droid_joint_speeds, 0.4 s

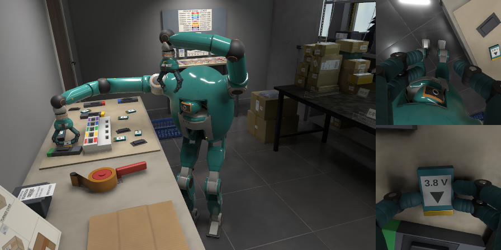R joints 69 89 -45 64 -87 88 42, 508 -592 16, 1 0 -100, -67 74 0, 34, tips 0 -27 130, 12 24 131, -12 23 131. L joints 152 41 -78 90 -50 98 -4, 370 -41 309, 0 0 -100, 0 -100 0, 38, tips 0 28 145, 12 -27 146, -12 -27 146. Torso joints 398. Base. Camera 1528 436 637, -87 -30 -38, -31 95 -3

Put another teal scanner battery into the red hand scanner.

[0.01, 0.03, 0.01, 0.04, 0.01, 0.02, 0.08, 0.86, 0.000, 0.012, -0.003, 0.000, -0.009, -0.003, 0.000, -0.005, -0.003, 0.00, 0.00, 0.00, 0.01, 0.00, 0.00, 0.00, 0.70, 0.000, 0.000, 0.000, 0.000, 0.000, 0.000, 0.000, 0.000, 0.000, 0.000, 0.000, 0.000, 0.000]
